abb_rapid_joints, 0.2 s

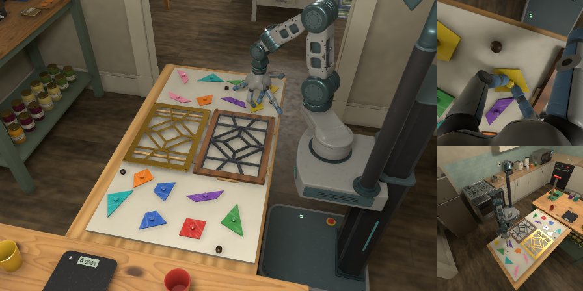R joints 65 -41 4 136 0 39 -85, 373 -259 885, 0 0 -100, 49 87 0, 13, tips 0 -16 157, 124 0 138, 0 16 157, -124 0 138. Torso joints 574. Base. Camera 242 1056 1894, 16 -70 -70, -98 -22 0
MoveAbsJ [65.0,-41.0,4.4,136.1,0.1,39.5,-84.6], vmax, fine, tool0;
g_MoveTo 12.9;
Set_thumb [0.0,-15.9,157.4];
Set_index [124.2,0.0,138.0];
Set_middle [0.0,16.0,157.4];
Set_ring [-124.2,0.0,138.0];
Set_torso [573.5];
Set_base [0.0,0.0,0.0];

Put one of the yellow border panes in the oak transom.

MoveAbsJ [65.0,-40.8,5.2,136.0,0.0,38.9,-84.7], vmax, fine, tool0;
g_MoveTo 0.0;
Set_thumb [0.0,-9.9,154.4];
Set_index [118.2,0.0,143.0];
Set_middle [0.0,7.0,152.4];
Set_ring [-119.2,0.0,143.0];
